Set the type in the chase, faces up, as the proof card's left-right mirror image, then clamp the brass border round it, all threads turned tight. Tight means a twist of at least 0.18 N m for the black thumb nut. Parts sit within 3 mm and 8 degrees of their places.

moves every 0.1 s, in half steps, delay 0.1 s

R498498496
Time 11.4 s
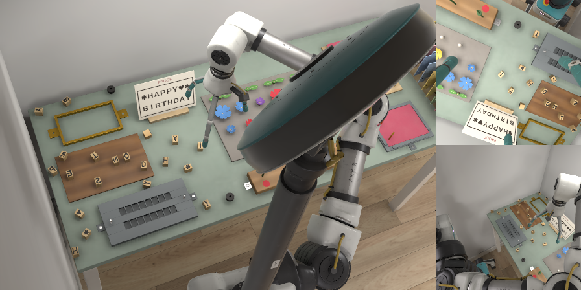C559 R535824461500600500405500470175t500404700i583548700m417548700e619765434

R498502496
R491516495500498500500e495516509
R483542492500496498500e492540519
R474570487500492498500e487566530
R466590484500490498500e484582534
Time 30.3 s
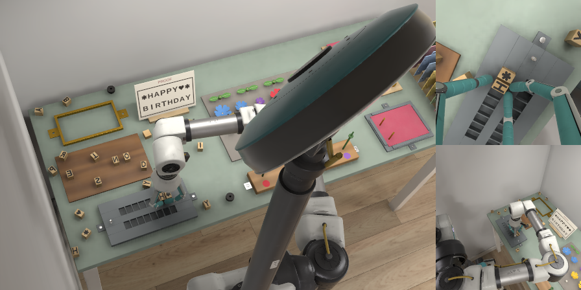C559 R505887423498600502538503407026t500463701i510505699m491505699e591805445

hold
Ri501501500
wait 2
R498470502500500502500
R497444512498498504500
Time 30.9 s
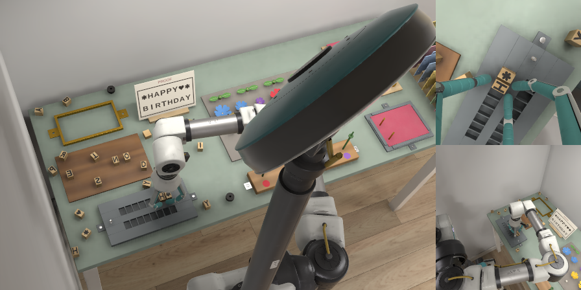C559 R505886423498600502538503407030t500462700i512506699m489506700e591805445

R491430547495496511500
R485436582490494517500
R479456617485494524500
R476472633483492528500
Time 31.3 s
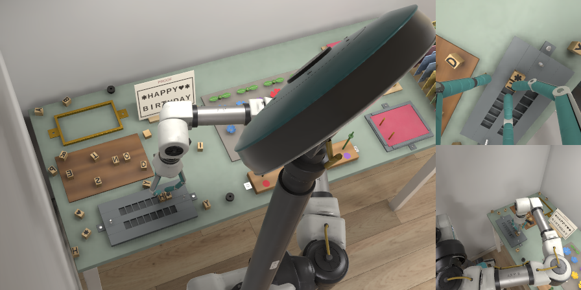C559 R502876434490599497540502408030t500462700i512506699m489506700e598803445

R475486640481492532500
R473496642482490534500
R473502642482490536500
R475506642484492534500
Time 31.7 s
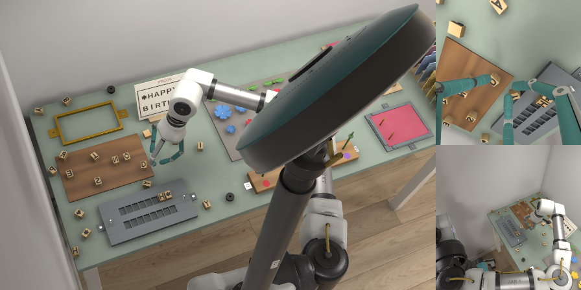C559 R497874457473595485545499411030t500462700i512506699m489506700e603811445

R475514636487494532500
R475524623489494527500
R480538593492496519500
R488546560495498513500
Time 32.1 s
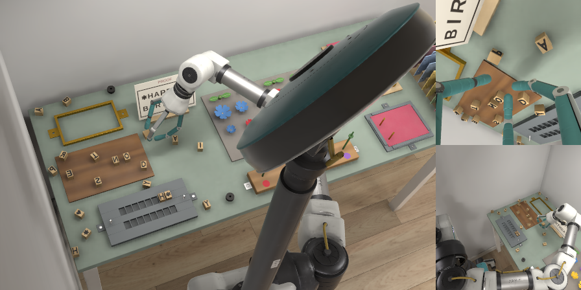C559 R493877477459588476548499412030t500462700i512506699m489506700e597818444

R495536529
R497520508502500504500
hold
hold
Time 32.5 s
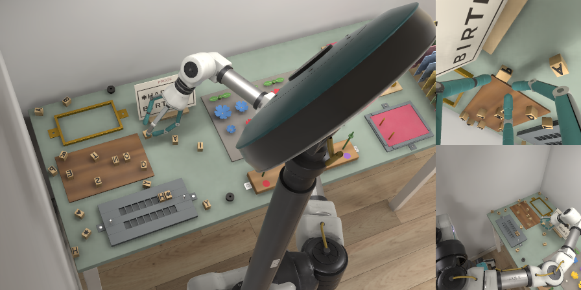C559 R492882481456587476549500413030t500462700i512506699m489506700e595821444

hold
Ri497499500m503498500
hold
Ri497498500m503499500
hold
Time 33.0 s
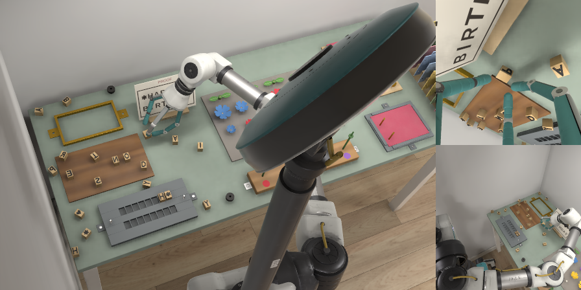C559 R492882481456587476549501413026t500462700i509505699m492504700e595822444

Ri499499500
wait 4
R500510498
R500524498
R500534498
R498534498
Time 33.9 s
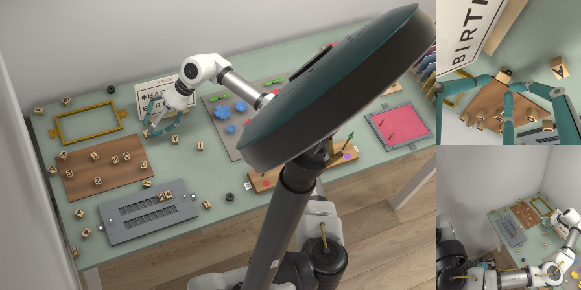C559 R492885481456587476549501413024t500462700i508504699m492505700e595823444

R500526498
R500518498
R500510498
hold
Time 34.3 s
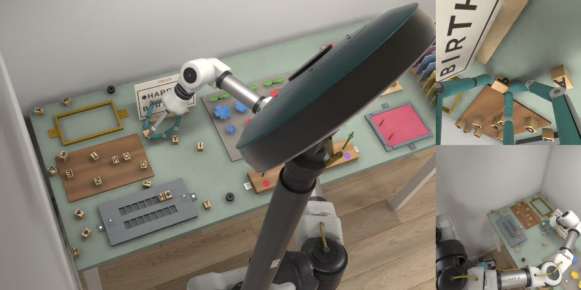C559 R492889481456587476549500413024t500462700i508504699m492505700e594825443

hold
hold
hold
Rt500504500i498499500m502499500
hold
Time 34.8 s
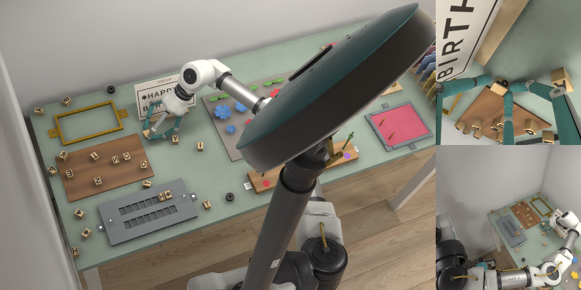C559 R492890481456587476549501413023t500463700i507504699m493504700e594825443

Rt500504500
Rt500503500
Rt500503500
Rt500503500
Rt500504500
Rt500503501i499499500m501499500
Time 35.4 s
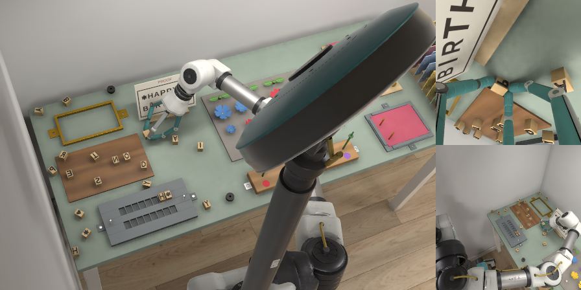C559 R492890481456587476549501413017t500469700i506504700m494504700e594825443

Ri498498500m501498500
Rm501497499
Ri498497500m502496499
Ri498497499m503496498
hold
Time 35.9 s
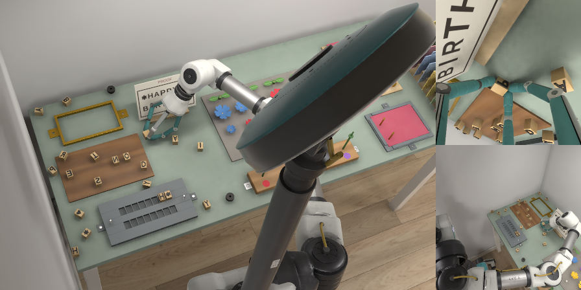C559 R492890481456587476549501413016t500469701i505503700m494503700e594825443

hold
R500480496504494502500
R501462492514488502500
R508450479535472508500
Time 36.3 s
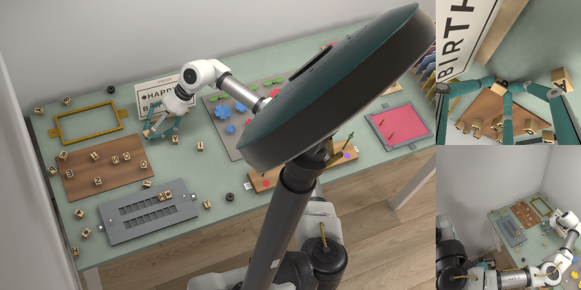C559 R492889481456587476550502413016t500468702i505503700m494502699e595824443

R516452466556456512500e585468503
R525464455570444514500
R529476451578438512500
R527486449581436507500
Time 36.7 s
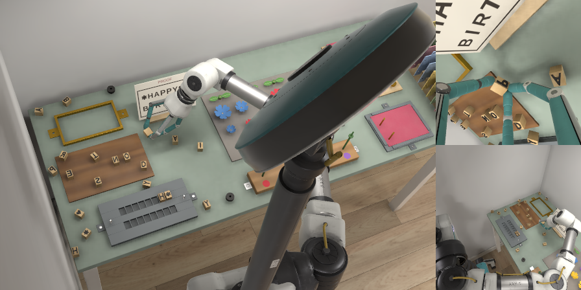C559 R495882477455589493568529432016t500468702i505502700m494502699e610819443

R525490449583434501500
R523494449584434497500
R523496451583436491500
R525500451585438487500
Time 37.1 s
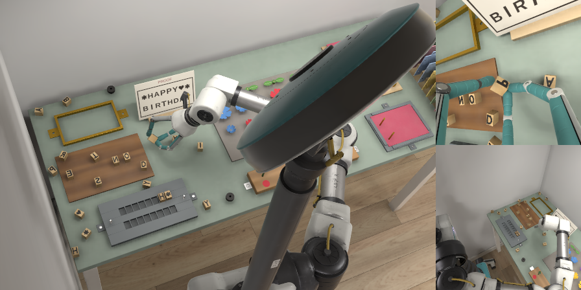C559 R499881472452586518584551481016t500468702i505502700m494502699e622815441

R525500451584440481500
R525502451586442476500
R527504449585444472500
R529506449583450471500e504484498
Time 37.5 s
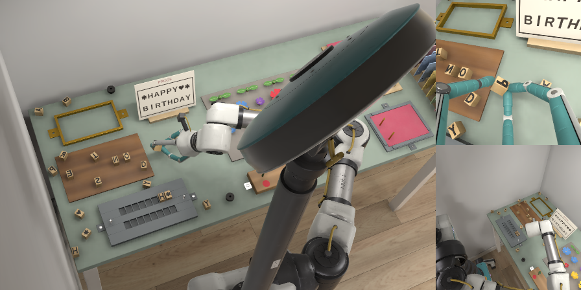C559 R503881465451577541587538533016t500468702i505502700m494502699e626811440

R529508449575458470500
R520516462554470476500
R511524475532482484500
R505522489
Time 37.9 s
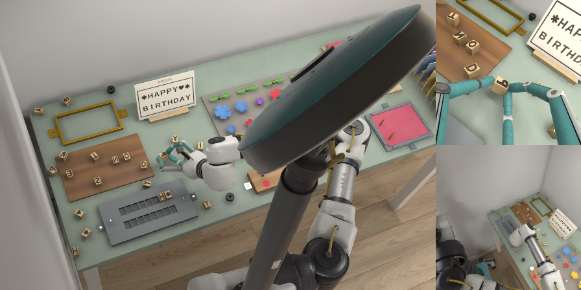C559 R507882459451565558579506561016t500468702i505502700m494502699e625811441

R501512494506498497500
hold
hold
hold
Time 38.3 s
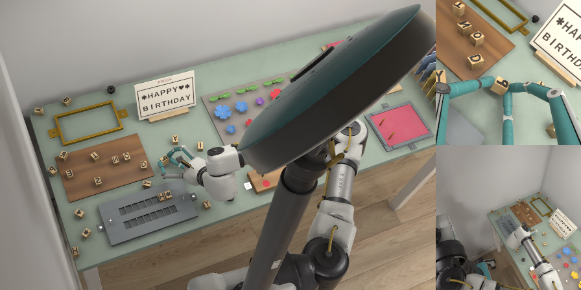C559 R508884459451563560578502563016t500468702i505502700m494502699e625812441

R498508500496496500500
R498514502494494503500
R498520504494494503500
R500518500
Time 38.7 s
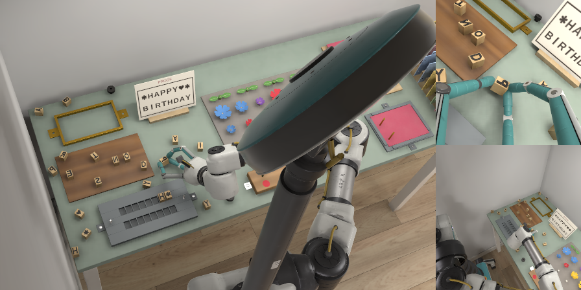C559 R507887459449564557577504564016t500468702i505502700m494502699e627813440

R500514498
R500510498
hold
R498502498
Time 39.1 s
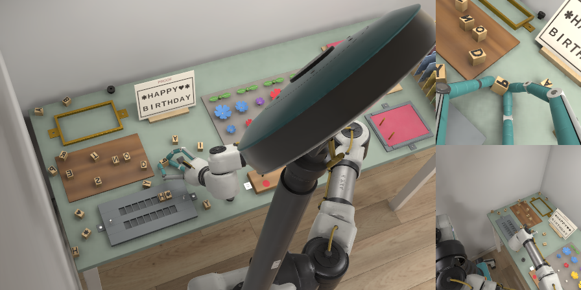C559 R508889459448565556576505565016t500468702i505502700m494502699e627814440

hold
hold
hold
Rt500495500i503502500m497502500
hold
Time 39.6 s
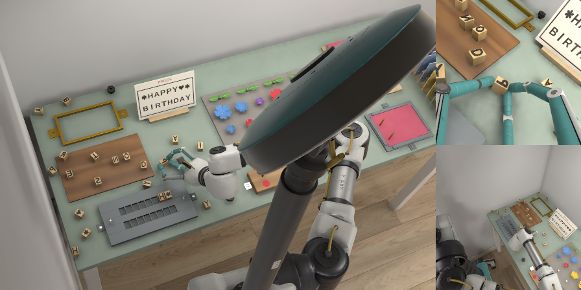C559 R507889459448565556576505565016t500468702i506502700m495502699e627814440

Rt500495500
Rt500497499
Ri499500500m501500500
Rt500498499
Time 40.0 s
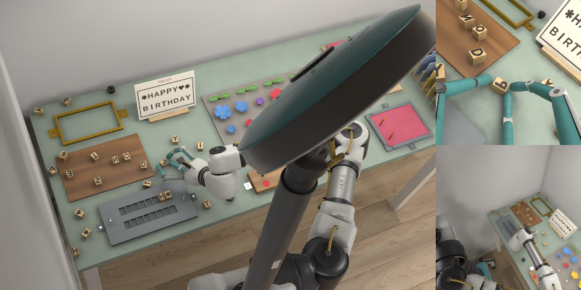C559 R507889459448565556576505565024t500461700i507504700m493504699e627814440

Rt500499499
Rt500500499
Rt500501500
Rt500501500
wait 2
R498480498498500496500
R498464500491500491500
R496452504475502477500
R493452507458502462500
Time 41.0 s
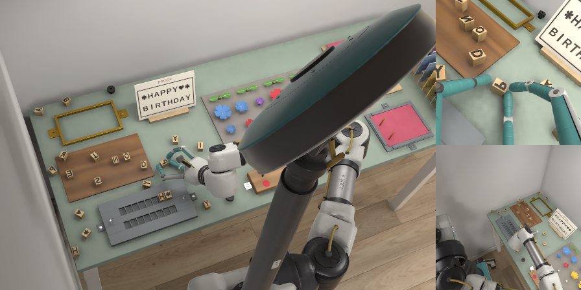C559 R507886459450567554576504565023t500462700i507504700m493504699e626810440

R489452509444504450500
R483452510436504445500
R479454510433504441500
R479462508433504443500
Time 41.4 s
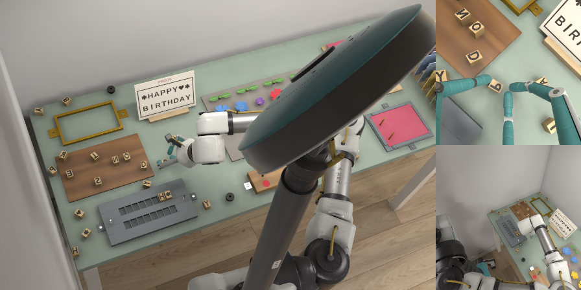C559 R508881460473591532579502561023t500462700i507504700m493504699e612798444

R480482504445502454500
R484502502460502466500
R492510501478502480500
R496508500
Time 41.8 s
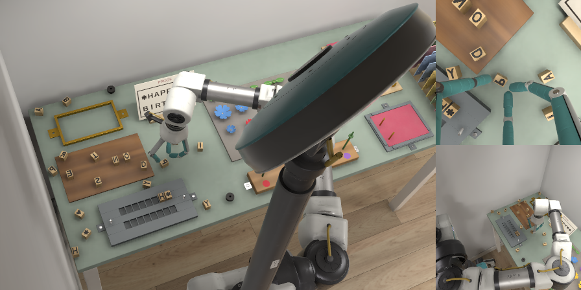C559 R507879460498600502580500560023t500462700i507504700m493504699e595798445

hold
R500500498500500500500
hold
hold
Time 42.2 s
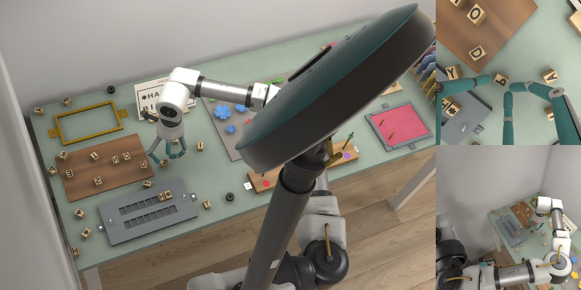C559 R507880460500600500580500560023t500462700i507504700m493504699e594798445

R500512496
R500526496
R502536496500502500500
R500534498
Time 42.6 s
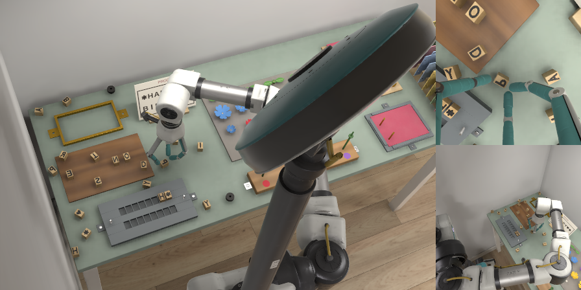C559 R507884459500600500580500560023t500462700i507504700m493504699e594800445

R500526498
R500518498
R500512496
hold
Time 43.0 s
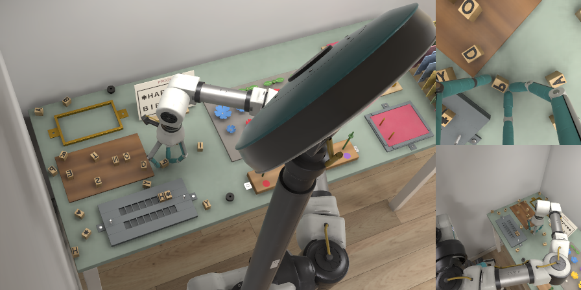C559 R507888460500600500581500559023t500462700i507504700m493504699e594802445

hold
R498498498
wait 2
Rt500503501i498499500m502499501
hold
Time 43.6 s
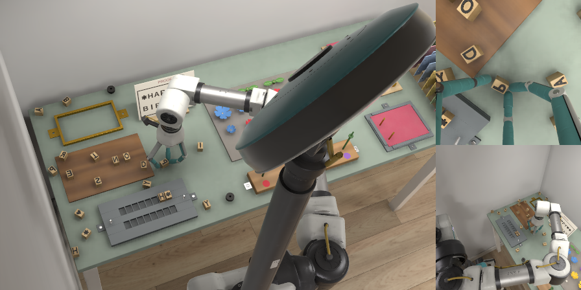C559 R507888460500600500581500559022t500463700i507504700m493504699e594802445

Rt500504500
Rt500505500
hold
Rt500504500
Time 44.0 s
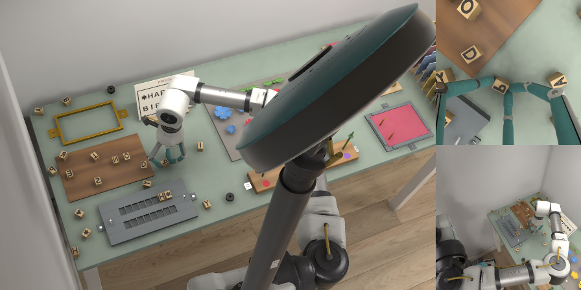C559 R507888460500600500581500559017t500468701i506504700m494503700e594802445

Rt500505500m500500499
Ri499499499
hold
Ri500498499
Ri500497499m501498499
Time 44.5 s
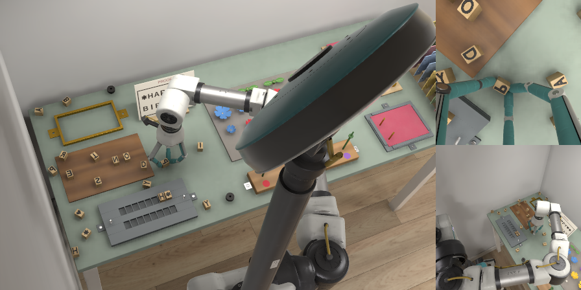C559 R507888460500600500581500559017t500470701i506504700m494504700e594802445

Ri500496499m502497499
hold
hold
R498474496500494500500
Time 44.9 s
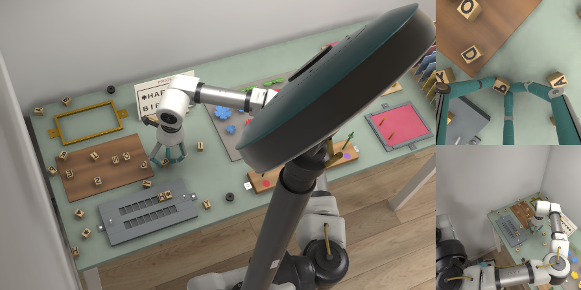C559 R507888460500600500581500559016t500470701i506503699m495504699e594802445

R497452490500484500500
R489436471500460500500e498466498
R480438448500438500500e488464497
R470452431500420500500e482476498
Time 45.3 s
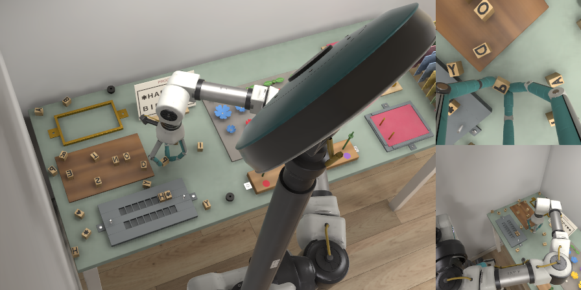C559 R506880456500600500569500572016t500470701i507503699m495504699e593798445

R467468423498412500500e476490499
R467482421498408498500e474500499
R467490423498406498500e468502498
R467496421498404500500e463502496
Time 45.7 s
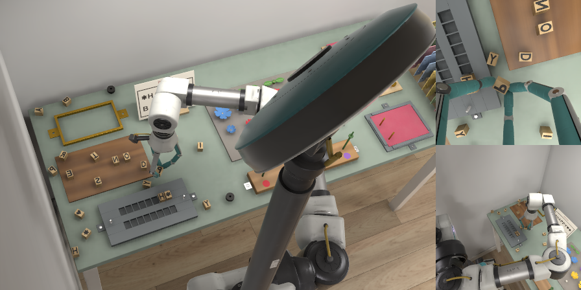C559 R500876444500600499525501597016t500470701i507503699m495504699e589796445

R467500419498406500500e463506496
R465502415498412500500
R465508415498422500500
R473516435498444500500
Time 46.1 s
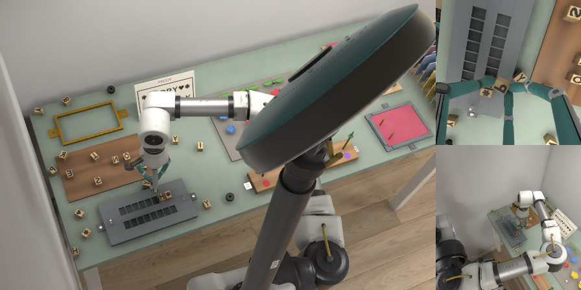C559 R495877431501600499475502597016t500470701i507503699m495504699e582797444

R483524458498466500500
R494522481
hold
R500504496
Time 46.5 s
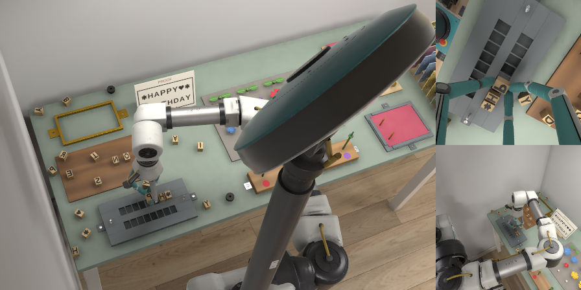C559 R493880426501600498461503592016t500470701i507503699m495504699e579799444

hold
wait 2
R498506500498502500500
R498516500494504501500
R498522502494504501500
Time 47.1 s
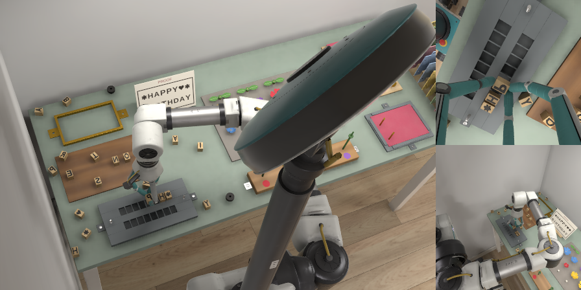C559 R493881426501600497462503592016t500470701i507503699m495504699e579800444

R498522500
R498518498
R498516496
R498514498
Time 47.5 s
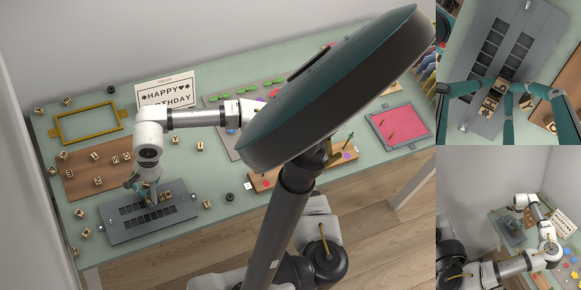C559 R493885426501600495463505593016t500470701i507503699m495504699e579803444

R498512498
hold
hold
R500500498
